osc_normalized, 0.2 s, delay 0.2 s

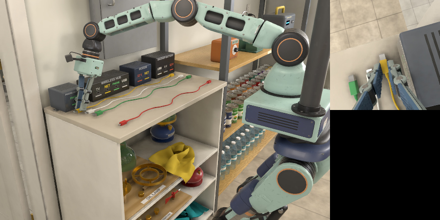R 678 335 877, 1 34 -94, 100 -2 0, 14. Base. Camera -238 1017 1315, 55 -74 -39, -80 -60 0

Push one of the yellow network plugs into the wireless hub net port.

[-0.120, -0.019, 0.167, 0.000, 0.001, -0.070, 1.00, 0.000, 0.000, 0.000]
